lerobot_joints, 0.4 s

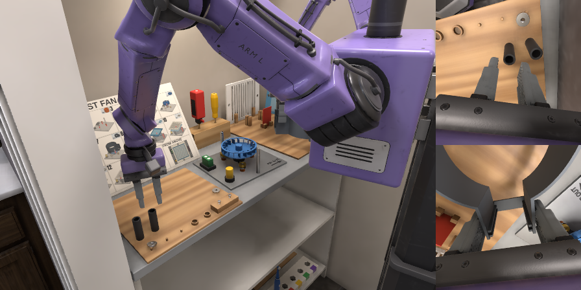R joints 159 19 -6 132 -25 -32 -4, 376 -307 120, 1 0 -100, -49 87 0, 70. L joints 144 32 6 112 -36 -48 -1, 458 317 100, -1 0 -100, 62 78 0, 31. Torso joints 802. Base. Camera -16 702 522, 51 -74 -44, -84 -55 -5
{"right_j1.pos": 158.7, "right_j2.pos": 19.2, "right_j3.pos": -6.4, "right_j4.pos": 131.6, "right_j5.pos": -25.4, "right_j6.pos": -32.4, "right_j7.pos": -4.3, "right_grip.pos": 74, "left_j1.pos": 143.9, "left_j2.pos": 31.6, "left_j3.pos": 5.8, "left_j4.pos": 112.1, "left_j5.pos": -35.7, "left_j6.pos": -47.5, "left_j7.pos": -0.8, "left_grip.pos": 33, "t1.pos": 802.4, "forward.pos": 0.0, "left.pos": 0.0, "turn_left.pos": 0.0}

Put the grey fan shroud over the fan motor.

{"right_j1.pos": 159.8, "right_j2.pos": 12.1, "right_j3.pos": -3.8, "right_j4.pos": 131.7, "right_j5.pos": -13.6, "right_j6.pos": -32.8, "right_j7.pos": 10.7, "right_grip.pos": 64, "left_j1.pos": 143.9, "left_j2.pos": 31.7, "left_j3.pos": 5.8, "left_j4.pos": 112.1, "left_j5.pos": -35.7, "left_j6.pos": -47.5, "left_j7.pos": -0.8, "left_grip.pos": 33, "t1.pos": 802.4, "forward.pos": 0.0, "left.pos": 0.0, "turn_left.pos": 0.0}
